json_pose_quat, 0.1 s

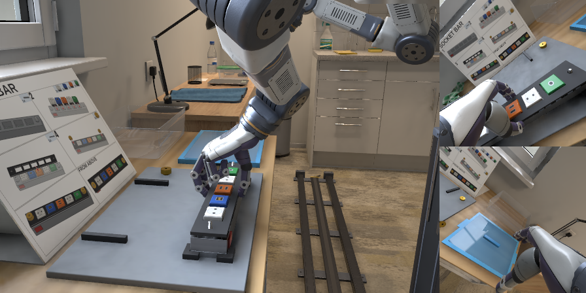R 309 -410 236, 0 0 -100, 100 0 0, 96, tips 15 -12 123, 21 106 124, 4 106 125, -13 107 122, -28 104 102. L 367 86 60, 0 -1 -100, -100 2 0, 53, tips 15 -13 124, 24 -81 125, 7 -81 125, -10 -43 56, -22 -42 51. Base. Camera 275 823 368, 13 -95 -28, -99 -14 0
{"right": {"position": [0.309, -0.410, 0.236], "rotation": [0.000, -0.707, -0.707, 0.000], "gripper": 0.096, "thumb": [0.015, -0.012, 0.123], "index": [0.021, 0.106, 0.124], "middle": [0.004, 0.106, 0.125], "ring": [-0.013, 0.107, 0.122], "little": [-0.028, 0.104, 0.102]}, "left": {"position": [0.367, 0.086, 0.060], "rotation": [0.004, 0.700, -0.714, 0.002], "gripper": 0.053, "thumb": [0.015, -0.013, 0.124], "index": [0.024, -0.081, 0.125], "middle": [0.007, -0.081, 0.125], "ring": [-0.010, -0.043, 0.056], "little": [-0.022, -0.042, 0.051]}, "base": [0.000, 0.000, 0.000]}

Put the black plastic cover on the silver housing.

{"left": {"position": [0.366, 0.086, 0.057], "gripper": 0.038, "thumb": [0.016, -0.035, 0.121], "index": [0.023, -0.070, 0.124], "middle": [0.006, -0.070, 0.123]}}
